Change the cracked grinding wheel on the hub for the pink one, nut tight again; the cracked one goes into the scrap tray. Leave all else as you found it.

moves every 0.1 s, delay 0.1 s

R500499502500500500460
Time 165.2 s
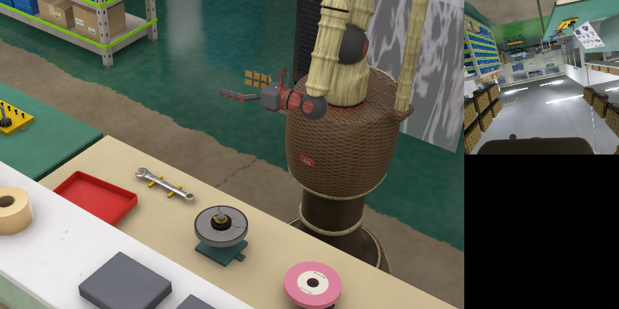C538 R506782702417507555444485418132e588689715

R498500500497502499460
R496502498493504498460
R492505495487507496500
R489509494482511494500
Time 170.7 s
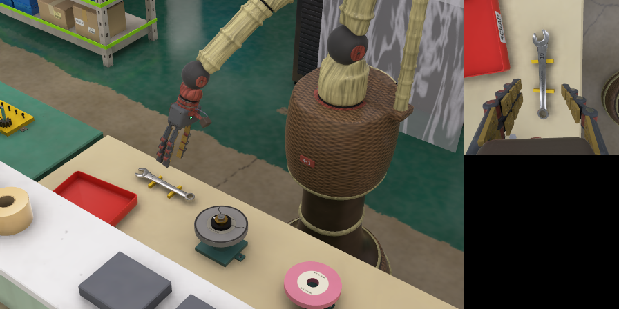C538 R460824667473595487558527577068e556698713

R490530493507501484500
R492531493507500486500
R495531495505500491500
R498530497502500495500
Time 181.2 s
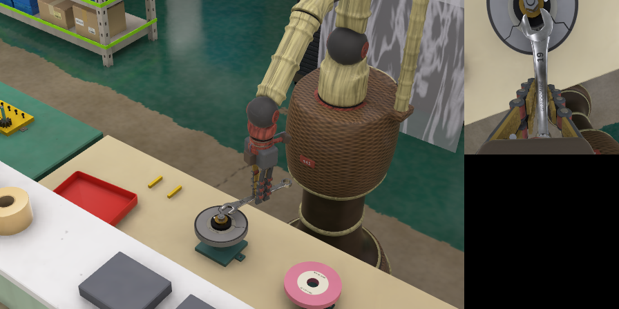C538 R524820618500600500446500584018e571694693

R500497502
hold
hold
hold
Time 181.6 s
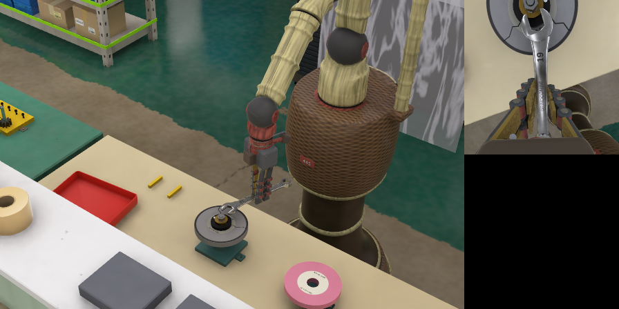C538 R524820618500600500446500584018e571693693

R501498501
hold
hold
hold
R502492508500502500500
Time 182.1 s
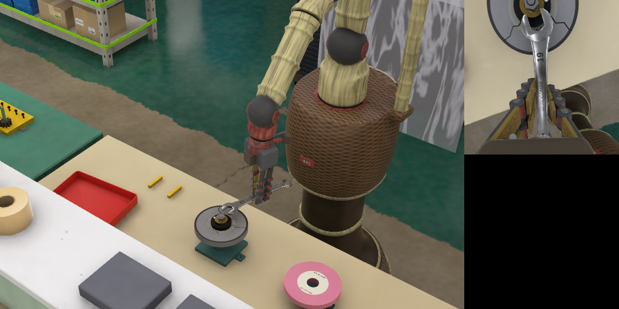C538 R524820618500600500446500584018e571693693

R501487515500504500500
R491486523500509500500
R479491528500514500500
R467498529500518500500
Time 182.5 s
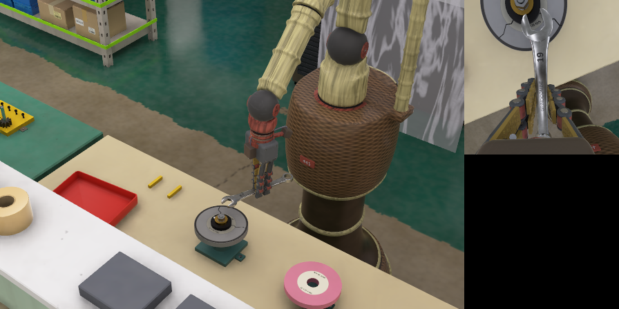C538 R523817623500600500451500587018e573690697

R462502527500520500500
R459505527500520500500
R459506526500520500500
R458508526500520501500
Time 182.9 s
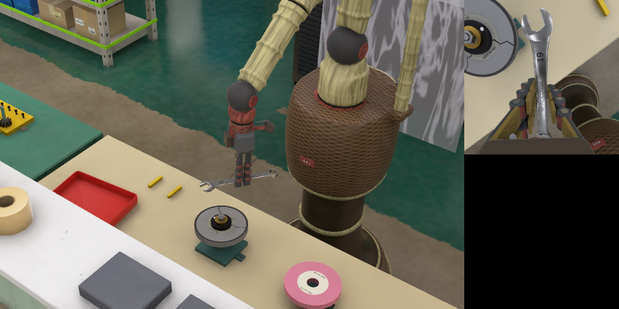C538 R509818634501600499476501597018e567691700

R457509525500520501500
R456510525501520501500
R456511524501520501500
R455514524500520501500
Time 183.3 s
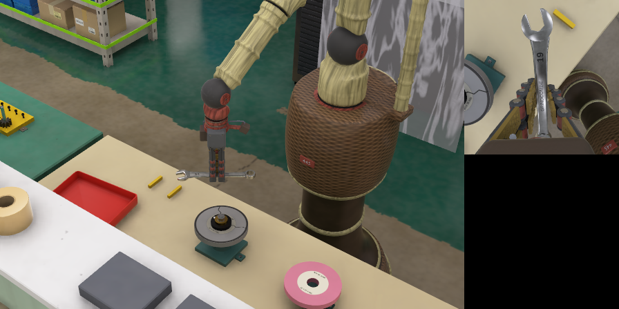C538 R494821642501600499500501600018e558694700

R455515524500520501500
R454517524500521501500
R454520524500520501500
R454523523500520501500
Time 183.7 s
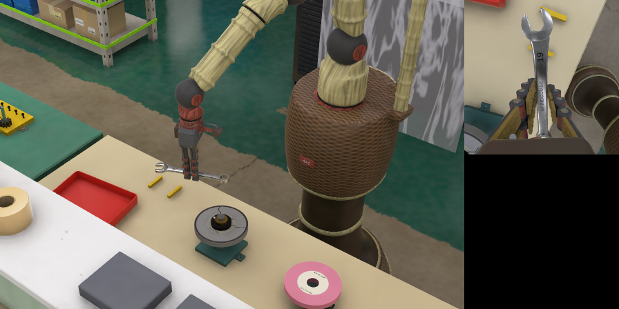C538 R474829653501600500532500595018e546700700

R457526521500519501500
R466527516500516501500
R478527511500512501500
R490522505
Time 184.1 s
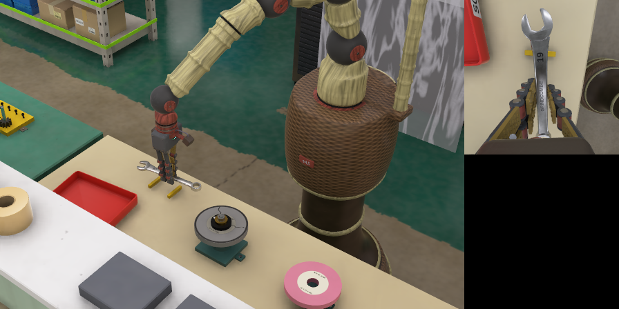C538 R458838661501600500553500585018e532710701

R498517501500502502500
R502510499
R502505499500500501517
R501500500500501500500
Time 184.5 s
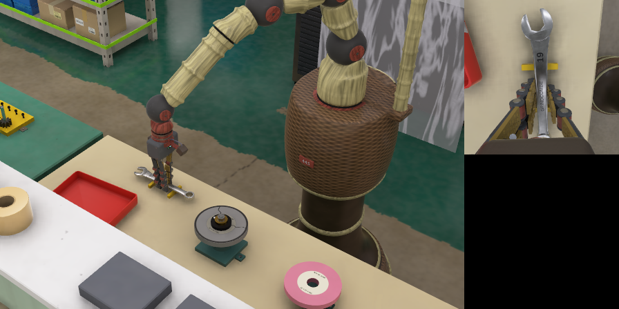C538 R454848663500600500560500580018e529715700

R501499500500502500500
hold
hold
hold
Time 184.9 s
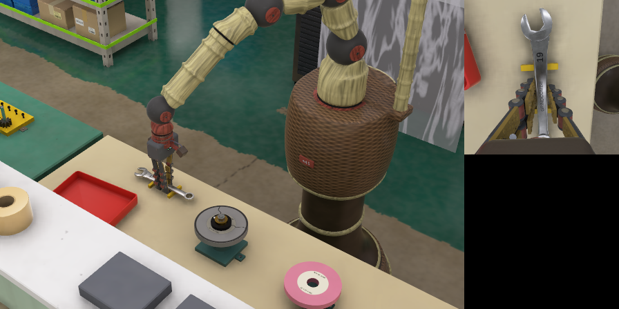C538 R453849663500600500562500579023e529715700

hold
hold
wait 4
R502498499
hold
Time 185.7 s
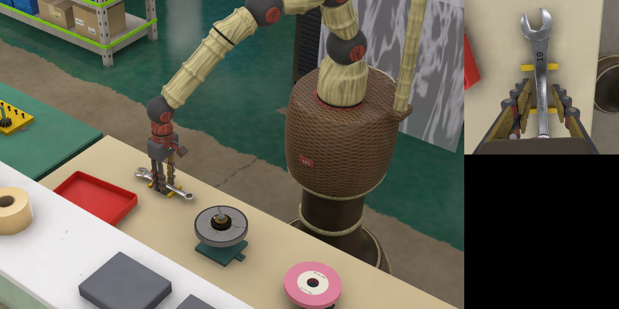C538 R454849663500600500562500579035e529715700

hold
hold
R502488500
R502477499500501500496
R504468495499504502500
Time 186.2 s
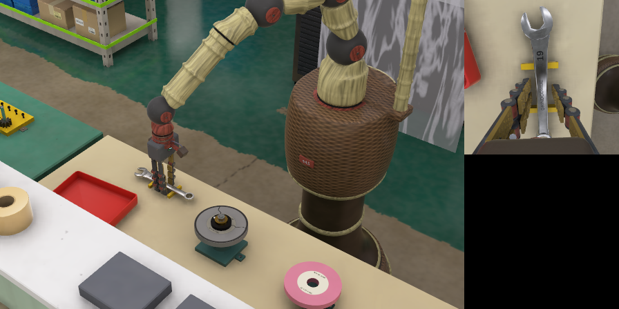C538 R454849662500600500561500579035e529714700

R510468489497507505500
R517467477491509512500
R523466466486511518500
R528468459482511521500
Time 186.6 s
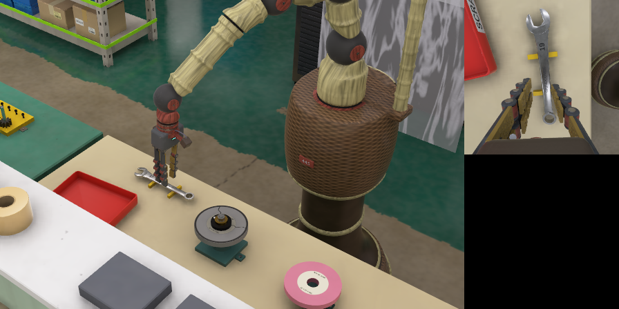C538 R456837659495600497566506575034e538705702

R530470456481510519500
R531474455483509511500
R530477454487509503500
R530479454490508496500
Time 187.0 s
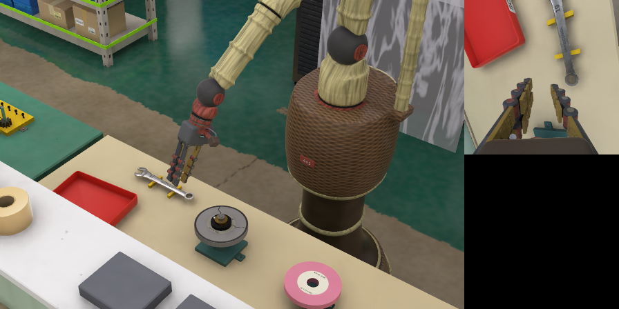C538 R468824640465590475571543556031e558696705

R531480455494508492500
R533480455500509486500
R534481455507509481500
R533484457513509478500
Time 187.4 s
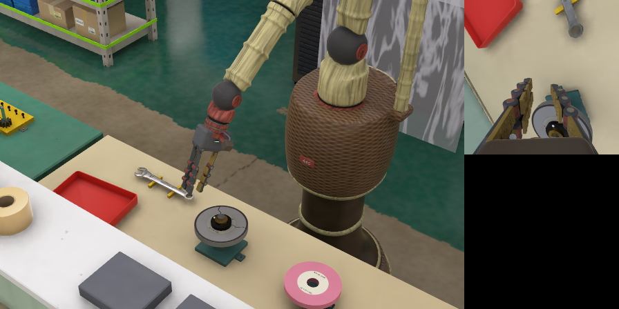C538 R480816622470591473581540543031e563692701

R531486459517509478500
R528489463516509482500
R525492468511508488500
R518499480506505493500
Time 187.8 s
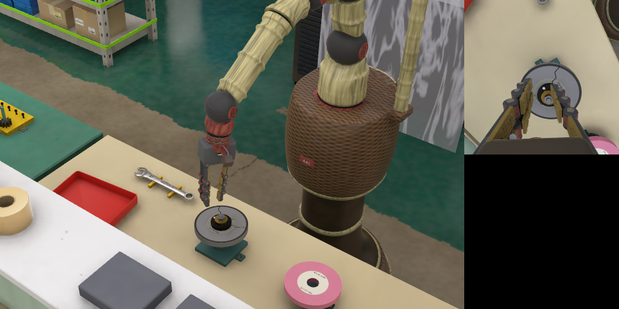C538 R492811604494600494593508536031e556696683

R510504491502503497500
R503506499
R500503501
hold
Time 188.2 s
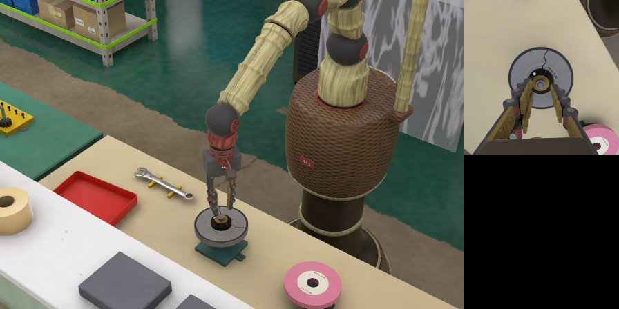C538 R497812598500600500595500531031e555699676

hold
hold
hold
hold
R499498503
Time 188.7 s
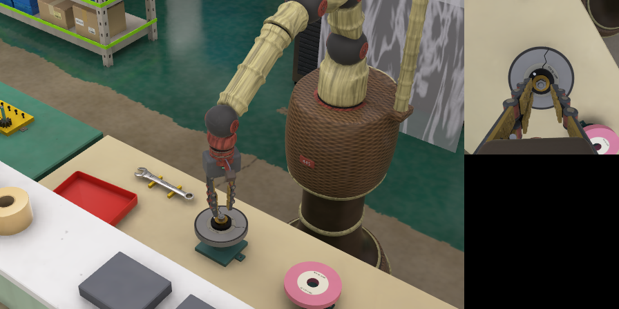C538 R497813598500600500595500531031e554700676

hold
hold
hold
R500505501
R500512500
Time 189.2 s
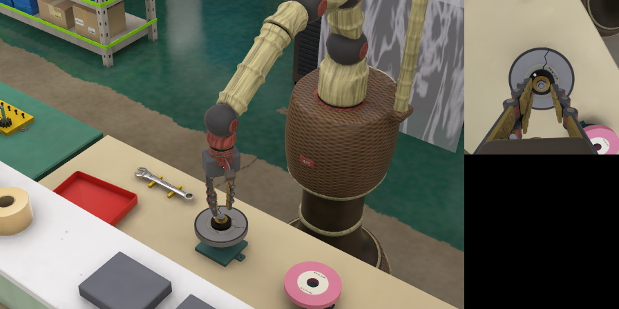C538 R497812598500600500595500531031e554699676

R500517501500502500500
R499515501500502500482
R500509502
R500502501499499500500
